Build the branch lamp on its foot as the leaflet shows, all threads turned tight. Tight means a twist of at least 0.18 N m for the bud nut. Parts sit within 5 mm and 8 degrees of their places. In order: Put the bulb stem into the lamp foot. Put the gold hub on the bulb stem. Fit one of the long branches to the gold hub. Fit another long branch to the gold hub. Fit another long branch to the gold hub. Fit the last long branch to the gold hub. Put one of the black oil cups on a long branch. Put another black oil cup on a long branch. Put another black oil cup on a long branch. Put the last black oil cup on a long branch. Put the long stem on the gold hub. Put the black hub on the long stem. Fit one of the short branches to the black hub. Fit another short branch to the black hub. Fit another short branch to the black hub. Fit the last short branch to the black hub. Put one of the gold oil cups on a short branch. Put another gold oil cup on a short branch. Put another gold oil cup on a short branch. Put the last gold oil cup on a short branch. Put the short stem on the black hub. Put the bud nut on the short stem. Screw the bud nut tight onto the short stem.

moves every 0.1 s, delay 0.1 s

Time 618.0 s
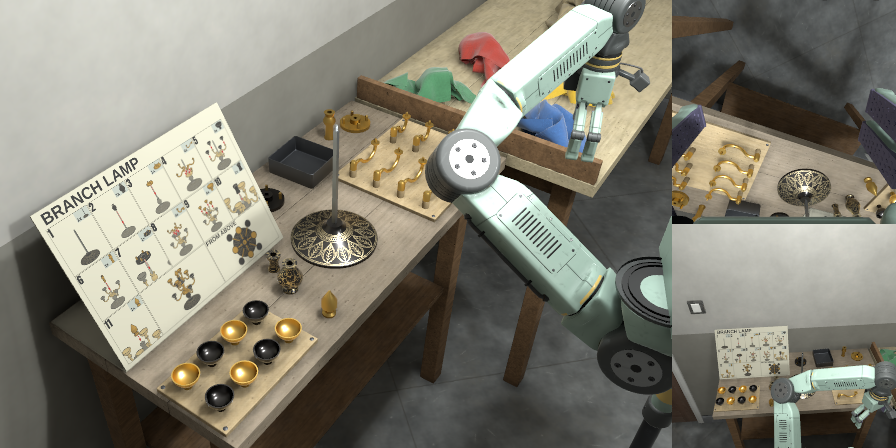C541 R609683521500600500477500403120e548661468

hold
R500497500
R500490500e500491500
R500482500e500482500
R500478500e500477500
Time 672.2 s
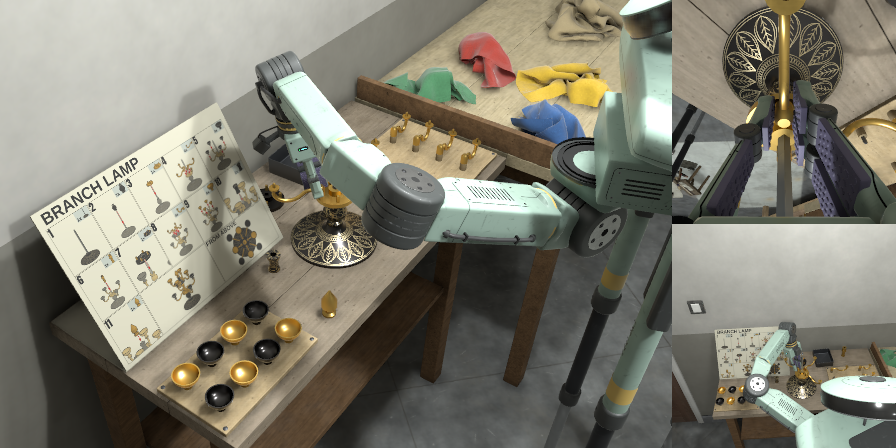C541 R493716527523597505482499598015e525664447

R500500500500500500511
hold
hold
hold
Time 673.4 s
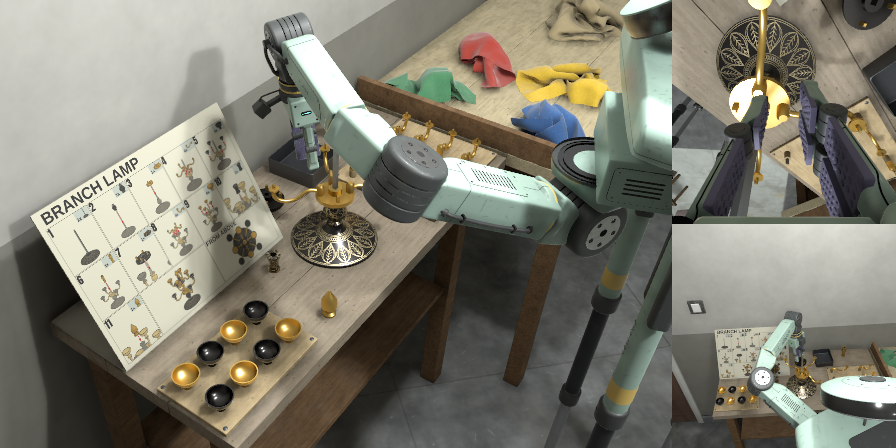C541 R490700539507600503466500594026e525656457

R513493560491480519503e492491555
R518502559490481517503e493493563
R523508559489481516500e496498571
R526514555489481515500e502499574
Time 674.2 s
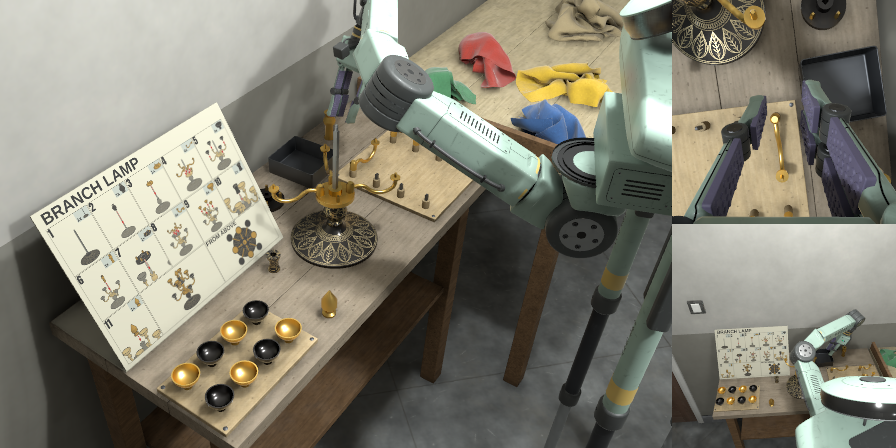C541 R510710584472589465423501563029e527656515

R523539521494492505500
R515537509497496503500
R509532501
R505524497
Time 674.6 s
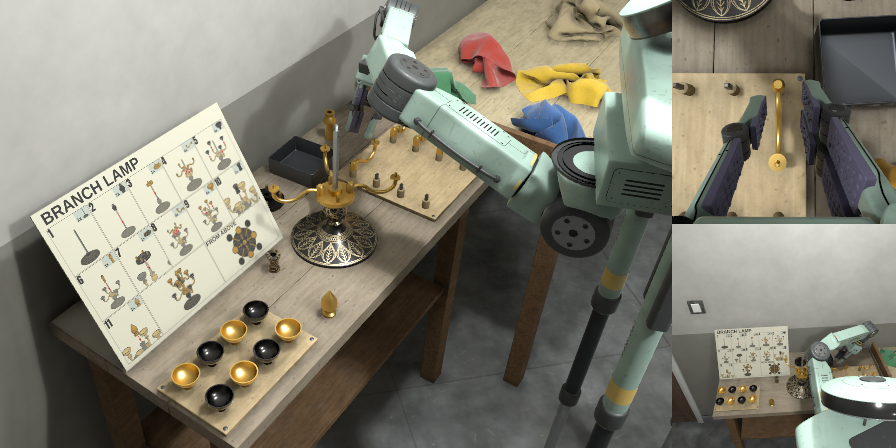C541 R517724589470585457418500557029e530663526

R503516496
R501507498
R500502499
hold
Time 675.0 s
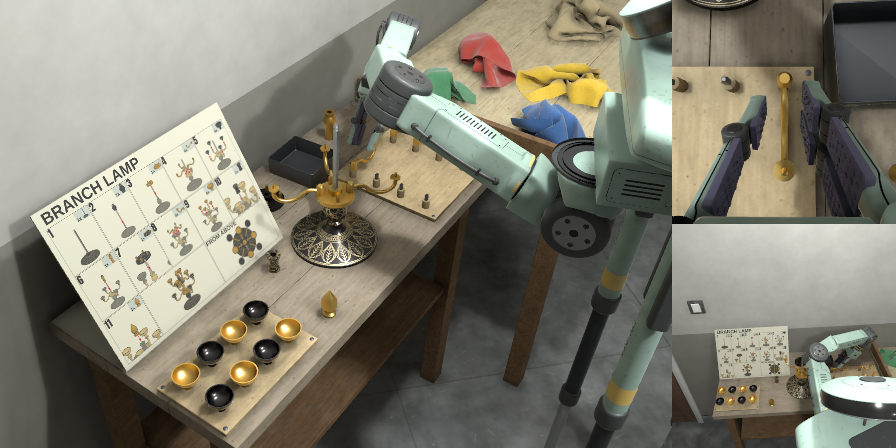C541 R518730588470585457418500557029e528665525

R500500500
R499501500
R497506497
R495512494501500499500
R494517491
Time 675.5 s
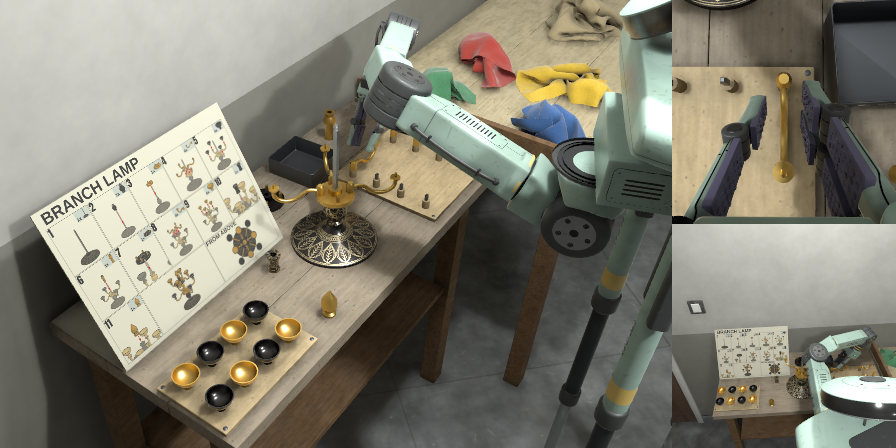C541 R517731587470585457418500557029e528666525

R493518490
R495515492
R497511495
R498505498
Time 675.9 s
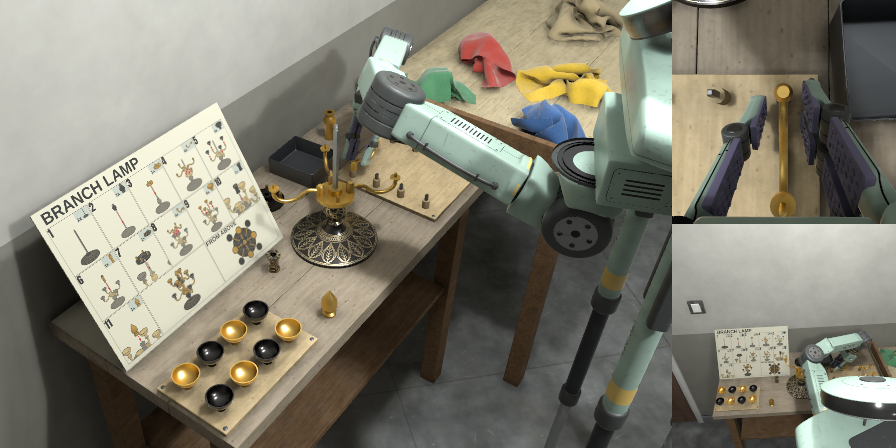C541 R515738584471586458418500557029e525668521

R499502499
R500500500500500500477
hold
hold
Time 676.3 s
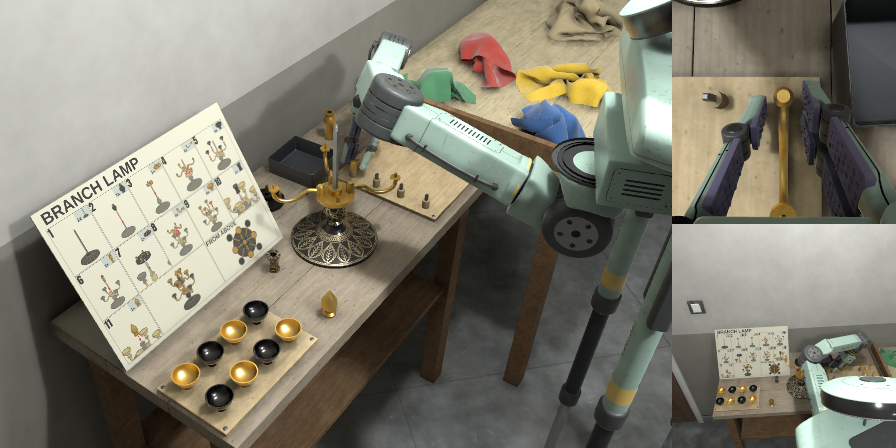C541 R514739583471586458418500557028e525669521

hold
hold
hold
hold
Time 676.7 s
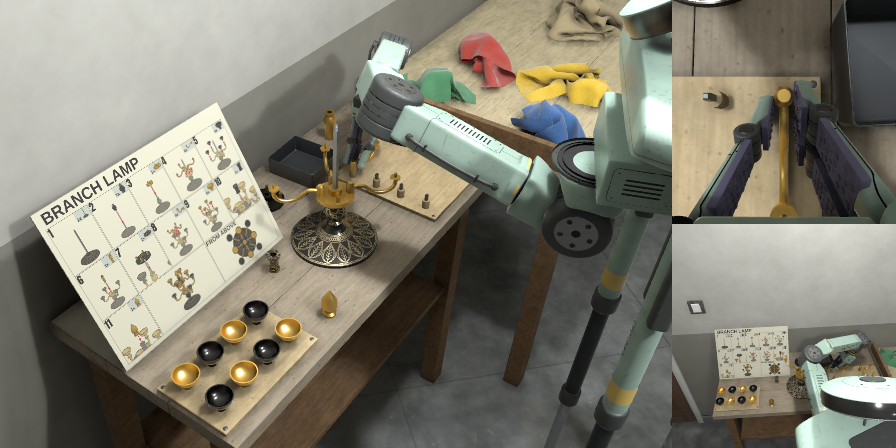C541 R514739583471586458418500557015e525669521

hold
R500491500
R500481500
R500471498500504500500
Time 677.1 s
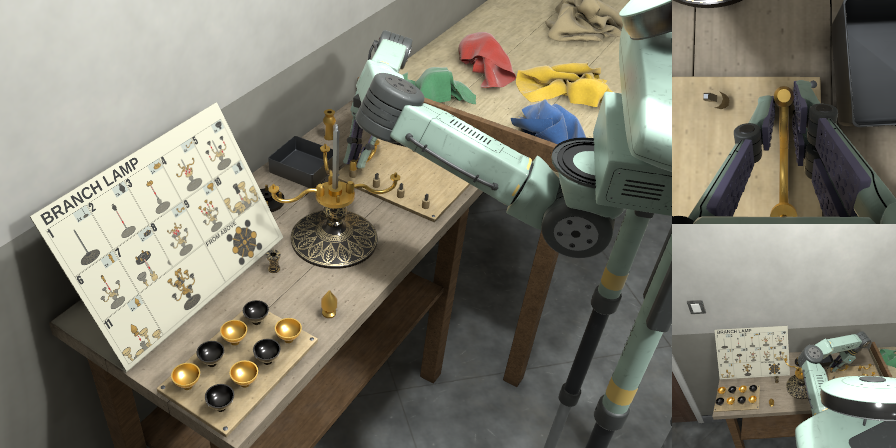C541 R514738583471586458418500557015e525668521

R502466494500509500500
R508462482500518500500
R514460469500526500500
R517460458500531499500e497468438
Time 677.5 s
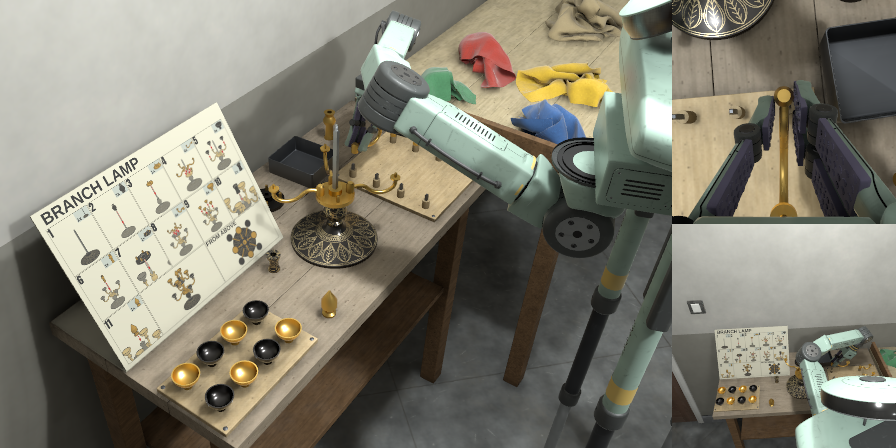C541 R516722578463586465431500572015e525655508

R518463452500534499500e492487430
R515466448499535499500e493497422
R512469446499536499500e499502416
R508473447499537499500e505510413
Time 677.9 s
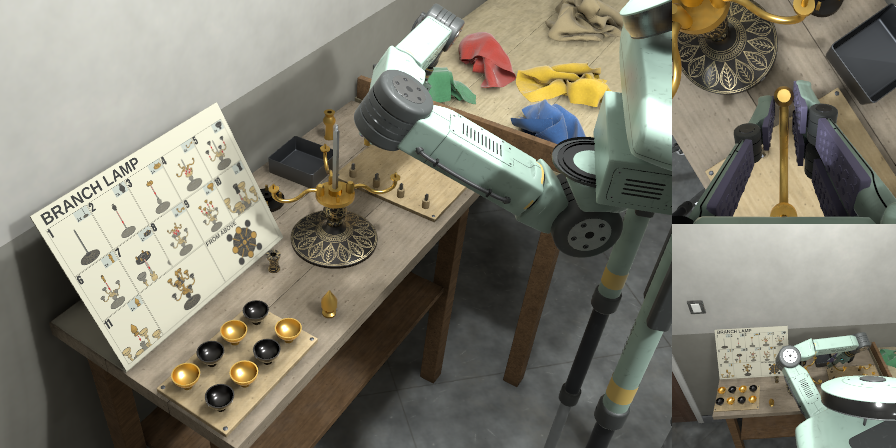C541 R523709561452586484467499595015e523651485

R504478451499537499500e509521414
R498483454499537499500e515531414
R494486457499537499500
R489491462499537499500
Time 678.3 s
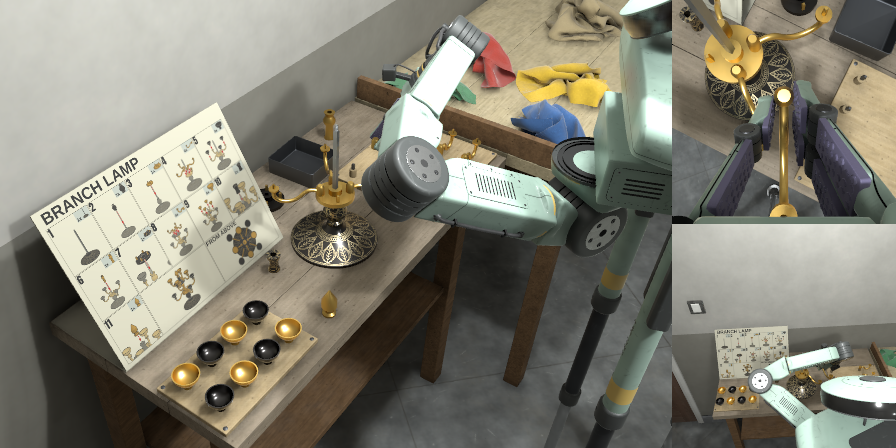C541 R524698538452587514528500596015e528664440

R485496466499536499500
R480502471500537499500
R476507475500537500500
R475513482499535500500
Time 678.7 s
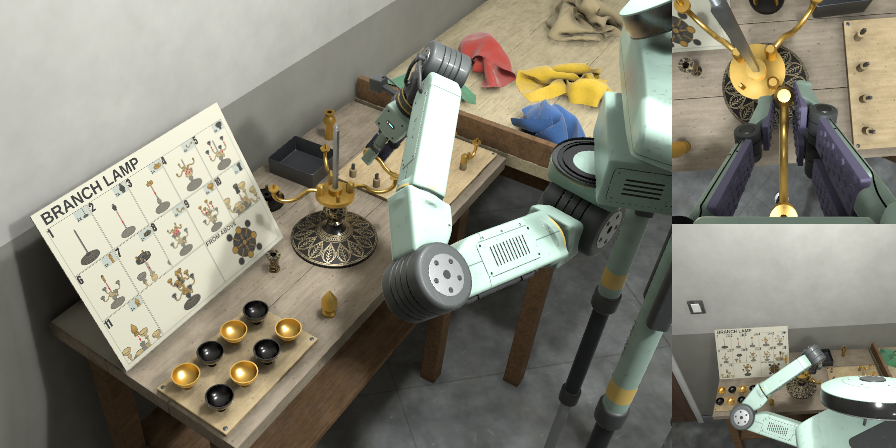C541 R518697525465587534569500573015e534684424

R476517487499532500500
R480519492499527500500e501536502
R485520495499522501500e500530504
R491518498499516501500
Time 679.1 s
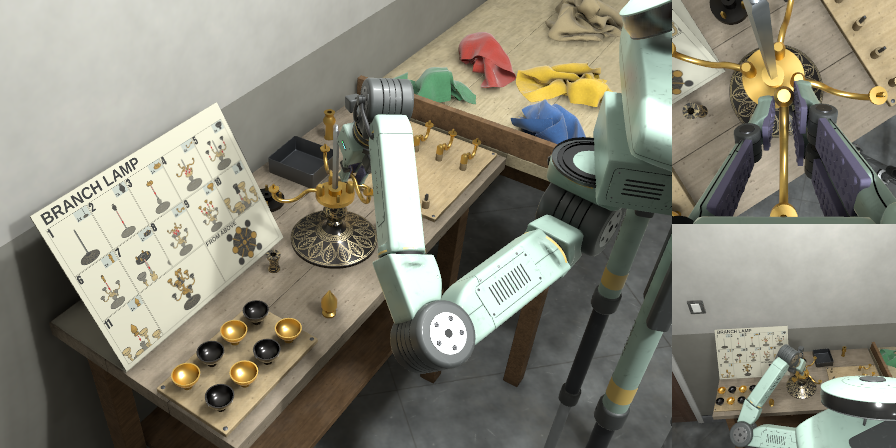C541 R509703519484587546594499535015e536704421

R496515500500511501500
R499508501500505500500
hold
hold
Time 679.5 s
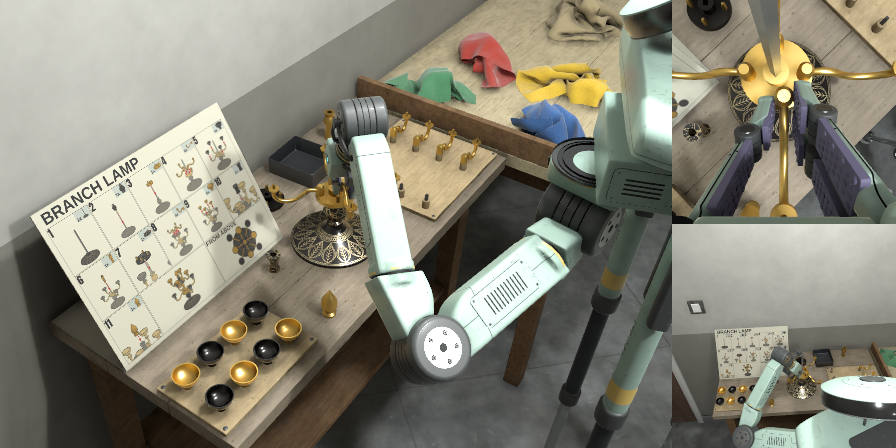C541 R506710519491587548598500518015e537711423

hold
R499500499
R498502499
R497504499
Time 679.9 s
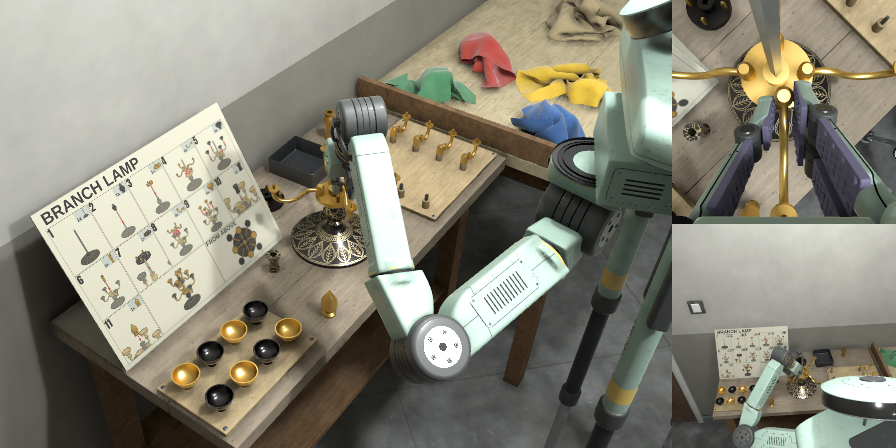C541 R506710519491588548598500518015e537711423

R496505499
R496504498499500500500
R497504499
R499505500
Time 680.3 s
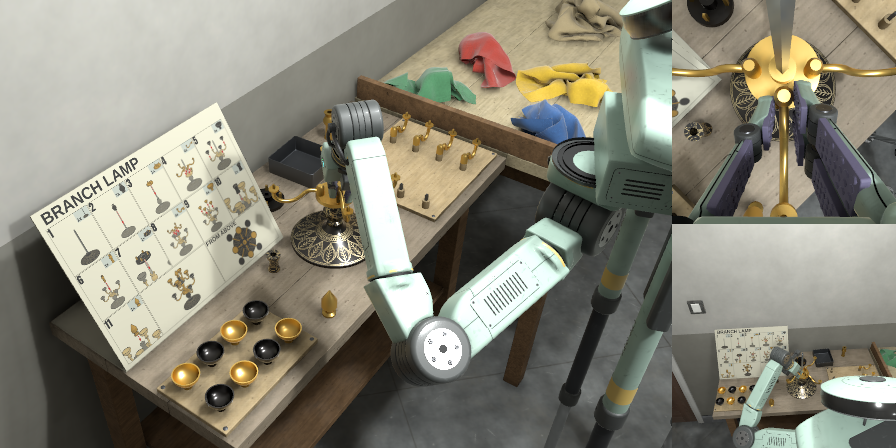C541 R504712518492588547598500518015e537712423

R500505500
R500505499
R500505500
R500506500
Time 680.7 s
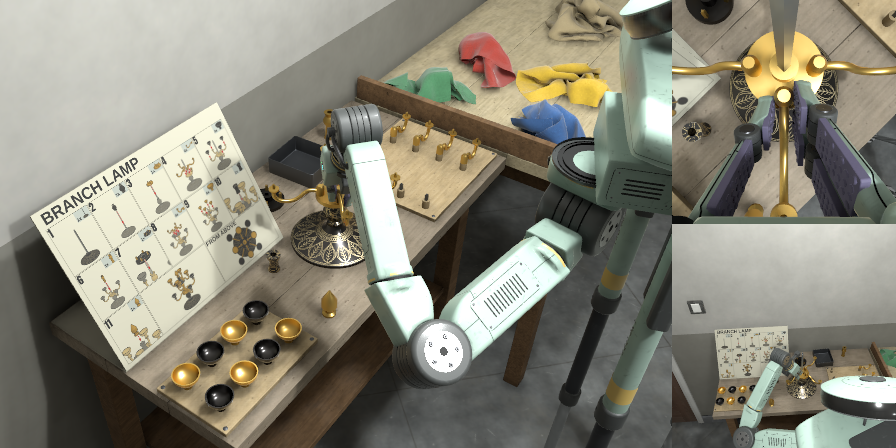C541 R504714519491588547598500518015e538714422

R500506500500501500500
R500505499
R500505499
R500504500
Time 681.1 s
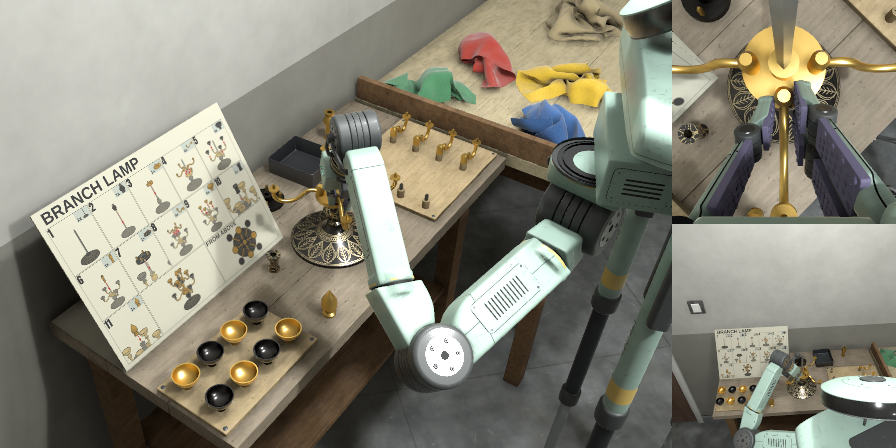C541 R504716518492588547599500517015e538715422

R500502500
hold
hold
R500501500500500500511
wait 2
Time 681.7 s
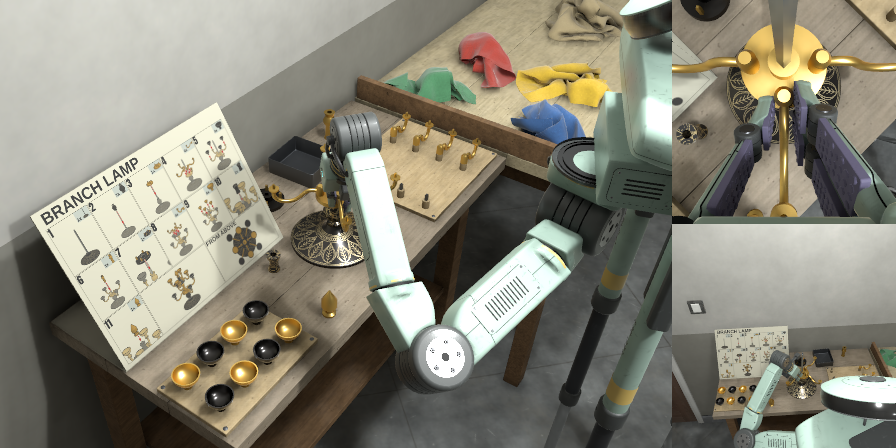C541 R504717518492588547599500517015e539716422

hold
hold
hold
R500499499
R501493496
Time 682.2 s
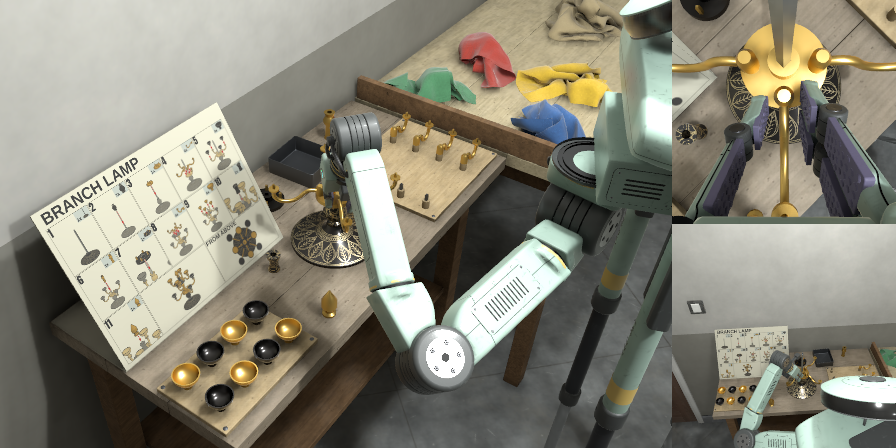C541 R504717518492588547599500517026e539716422

R501484491
R501475485e504480490
R499469478499500500500e509467483
R491467468496500499500e512452481
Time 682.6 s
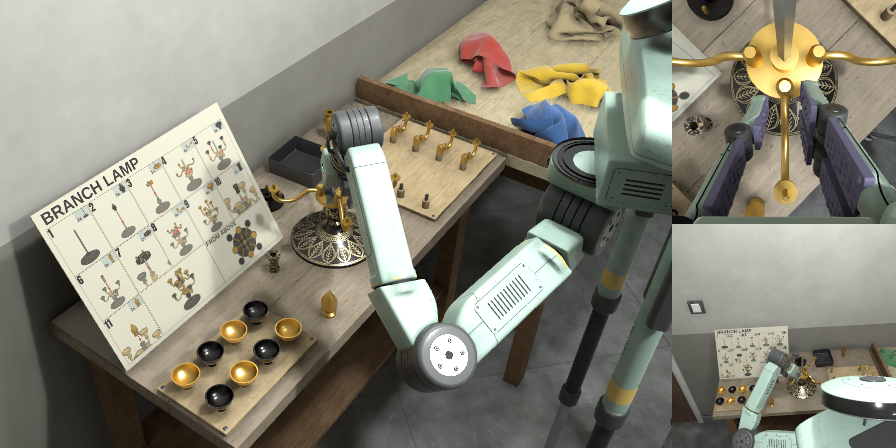C541 R504710514492588547599500517026e540708418

R481471459492500498515e514446482
R471483454488500498500e517438486
R463495452485500497529e514441493
R460507453483500497500e508449502
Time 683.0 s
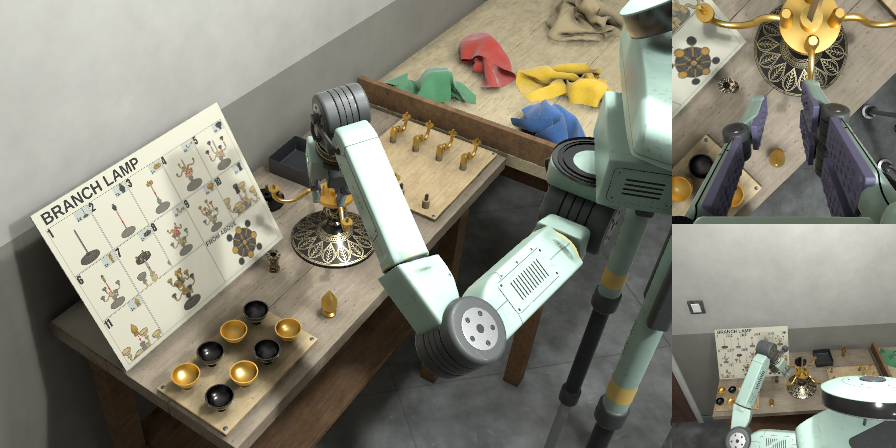C541 R495700497494593535599500517035e547684412

R457516455483500497517e499463509
R459525458483500498500e496468512
R462532464485500498500e491481513
R469537471487500499500
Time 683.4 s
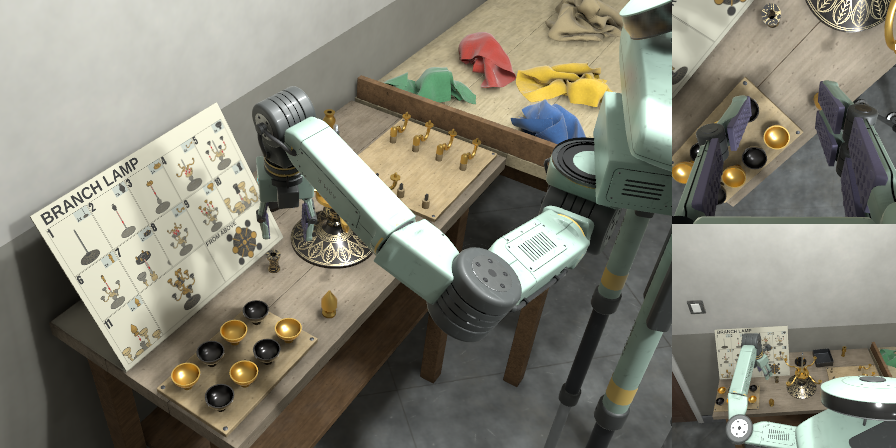C541 R480706480498599515599499517055e546672415

R476540478490500499500
R485538487494500500500
R492534493
R497525498499500501500
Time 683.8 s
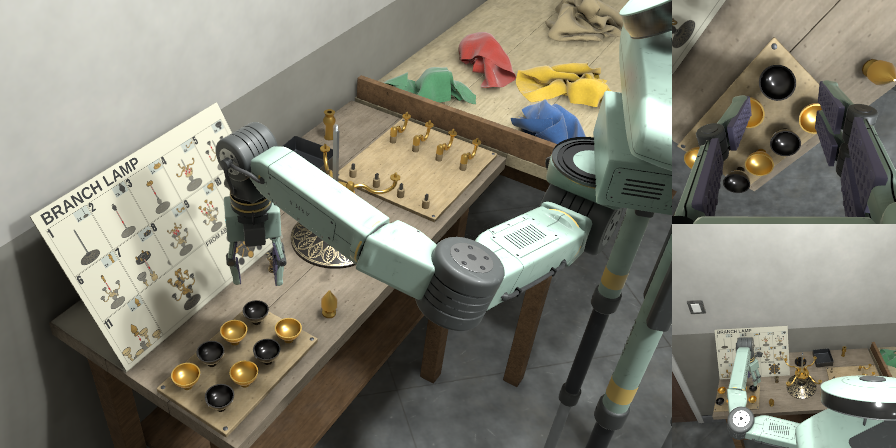C541 R469723470501600501599499517055e542675418

R499516500
R500509501
hold
R500500500
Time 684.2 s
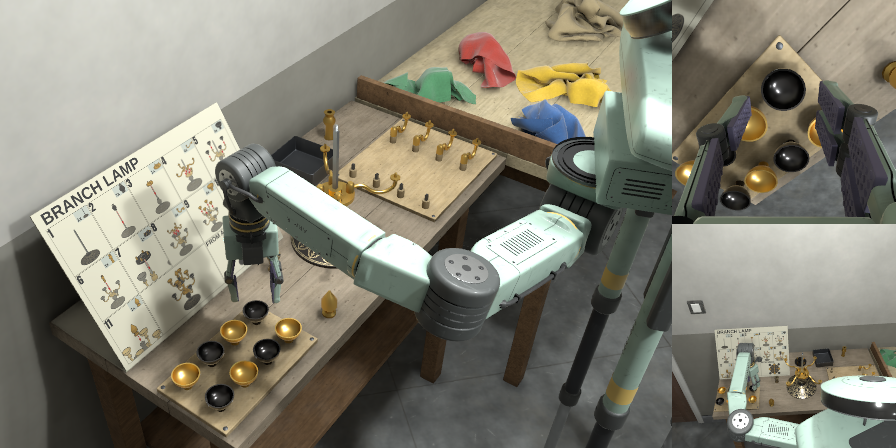C541 R468729470500600500599500517055e542677418

hold
R500501500
R500507500
R499514500
R499520500
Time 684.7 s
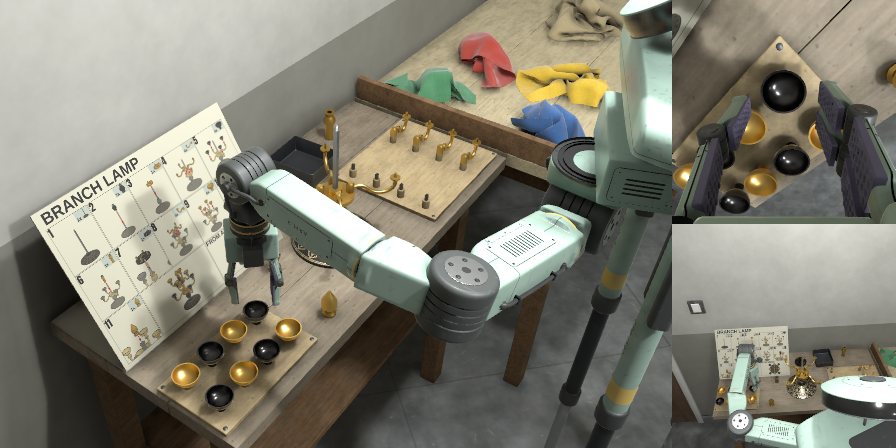C541 R468731470500600500599500517055e542678417

R500522500500499500500
R500518500
R500512500500500500500
hold
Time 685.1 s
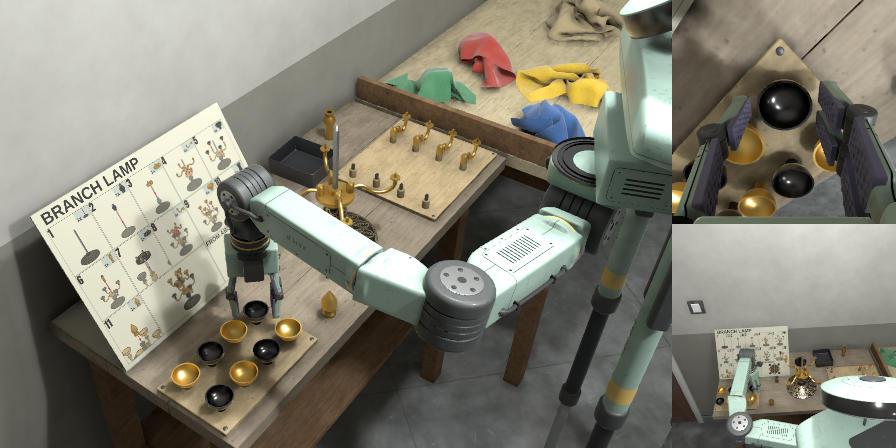C541 R468738470500600500598500518055e541682417

R500502500
R500500500500500500477
hold
hold
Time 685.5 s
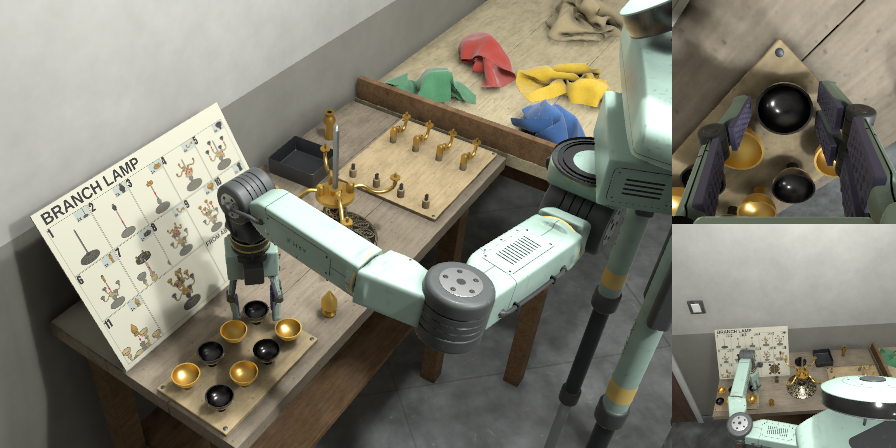C541 R468739470500600500598500518052e541682417

hold
hold
hold
hold
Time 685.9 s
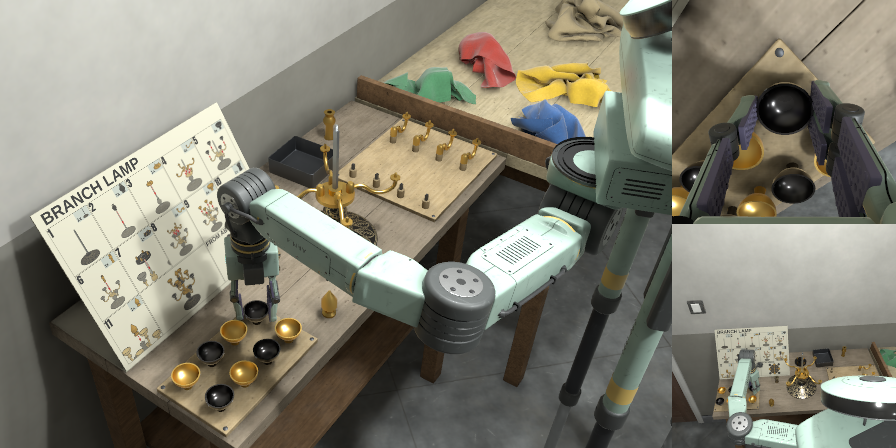C541 R468740470500600500598500518042e541682417

hold
R500492500
R500483500
R502474501
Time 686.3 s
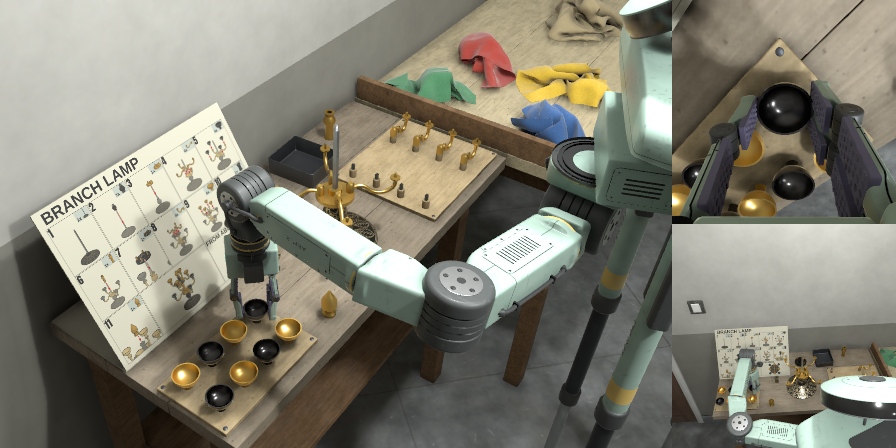C541 R468737470500600500598500518042e541682417

R506468504
R516464511
R526462519
R534461524501500500500
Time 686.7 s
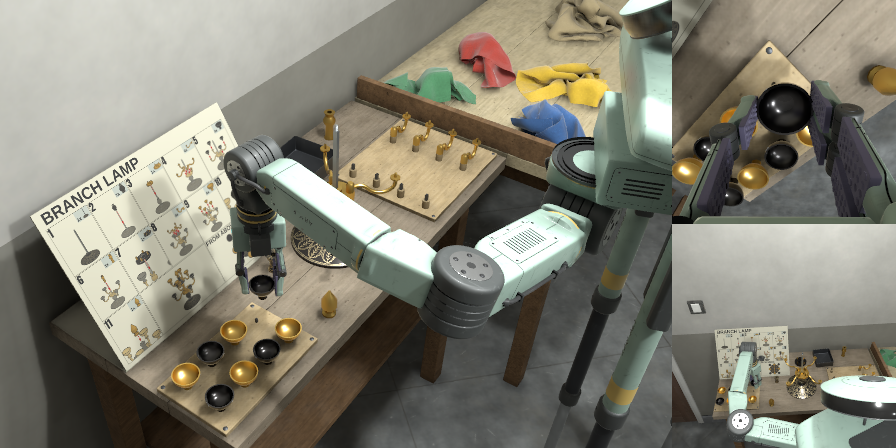C541 R473724473500600500598500518042e543675417

R538461527
R541462529
R541465530
R539469528501500499500
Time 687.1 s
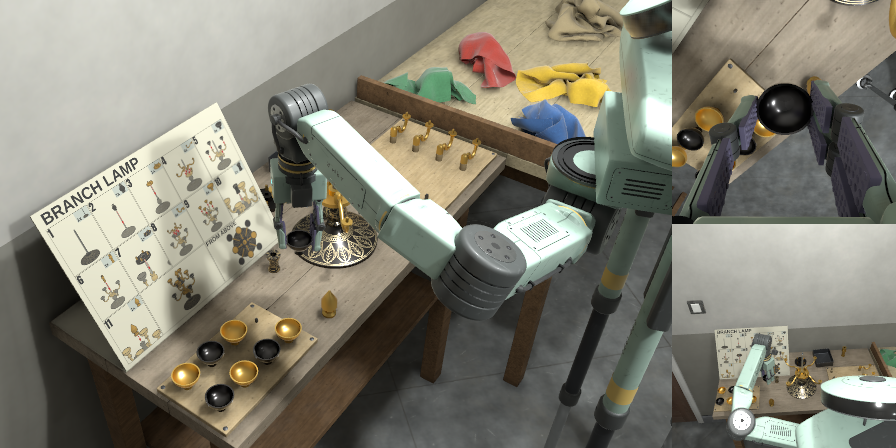C541 R491706486499600501598501518042e548664417

R537474526
R532481522
R527488519
R518497514
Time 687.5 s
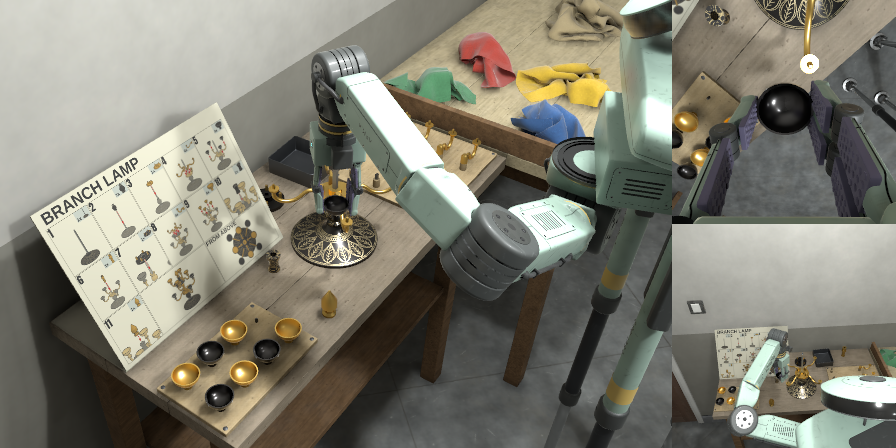C541 R504698494499600501598501518042e550658418

R510504508
R504505504
R502502501501500500500
hold
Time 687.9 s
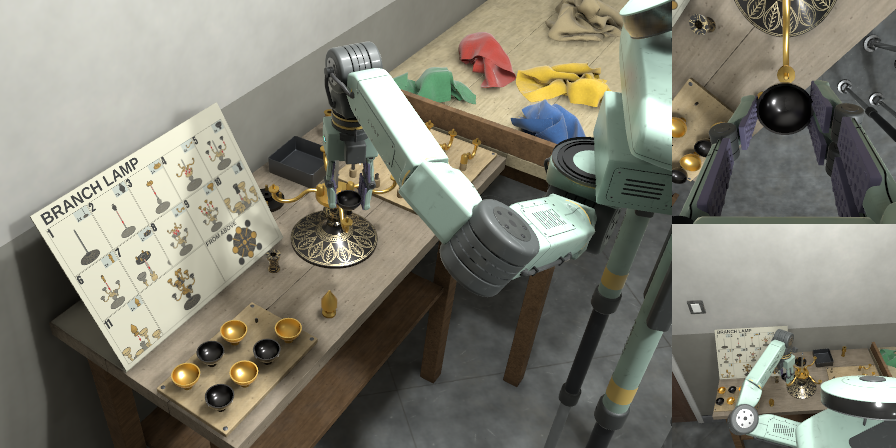C541 R508698497500600502598500518042e550657419

hold
R499500500
R499502501
R500504503
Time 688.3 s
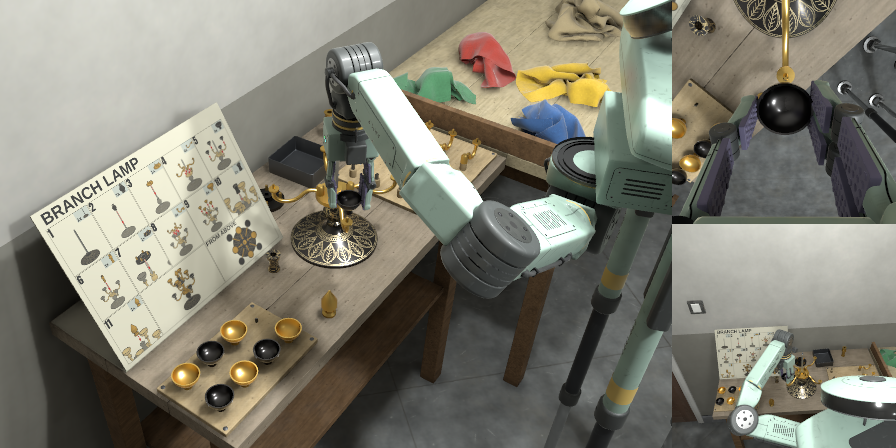C541 R508699497500600502598500518042e550658419

R500505503
R500505503
R500505503
R500505503
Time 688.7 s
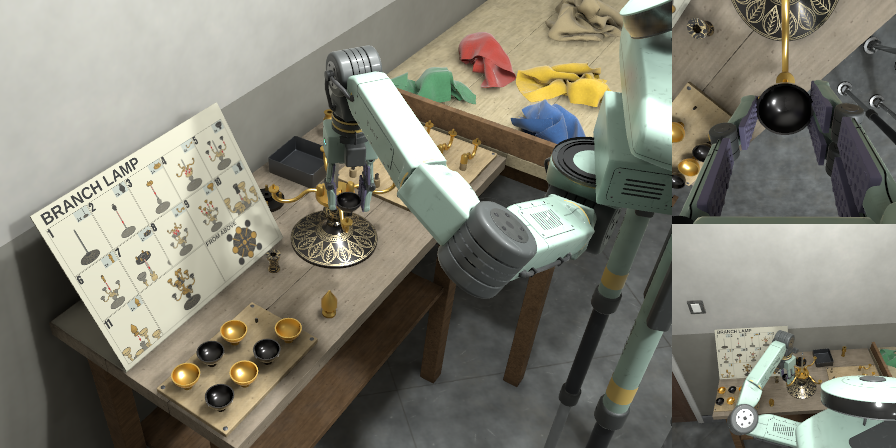C541 R508701499500600502598500518042e549658419

R499505503
R499505503
R499505503
R500504501
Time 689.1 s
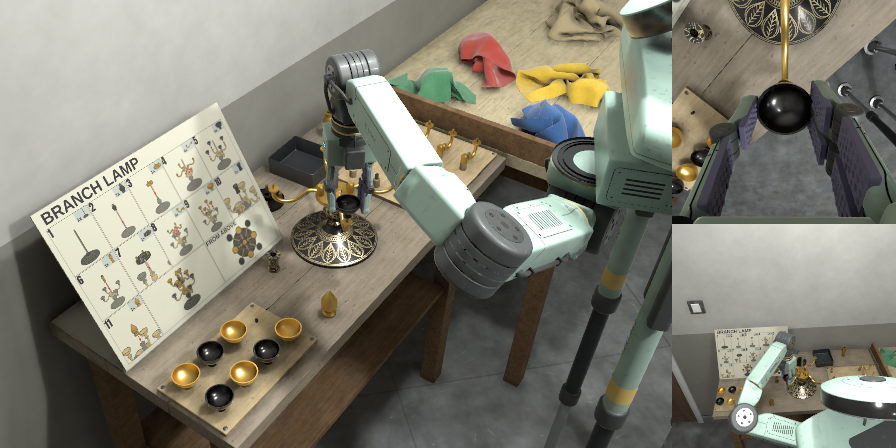C541 R507703500500600502598500518042e548659419

R500505500
R500505500
R500505500
R500505500
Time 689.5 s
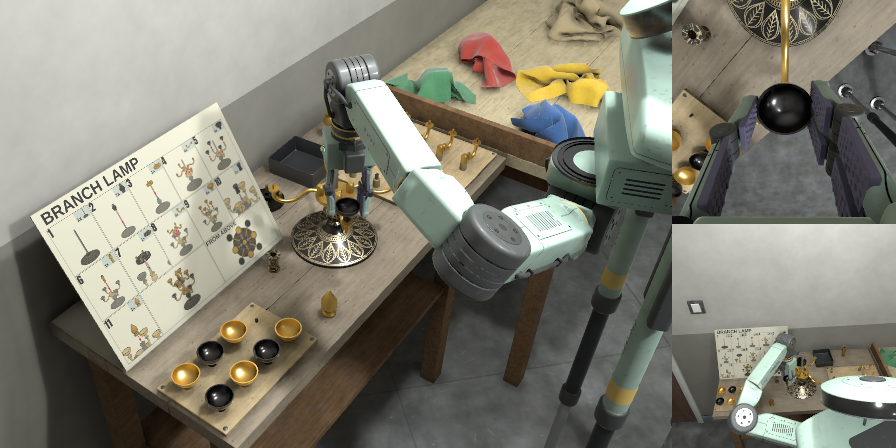C541 R507705500499600502598500518042e548660419

R500505500
R500503500
hold
hold
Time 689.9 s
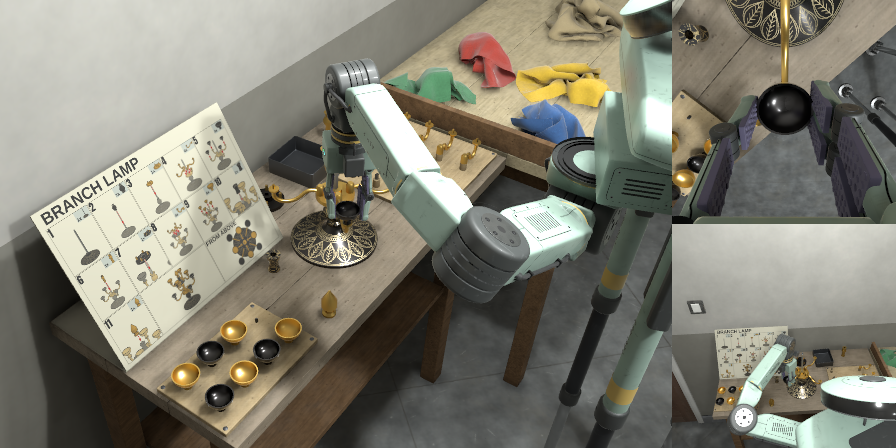C541 R507707500500600502598500518042e547660419

R500501500500500501513
hold
hold
hold
hold
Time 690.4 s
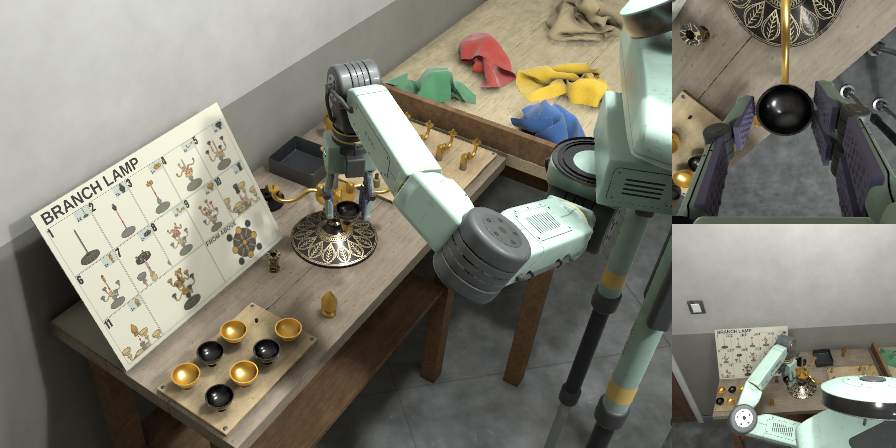C541 R507707500499600502598501518053e548661419

hold
R500495500
R500487500
R498479497500501500500
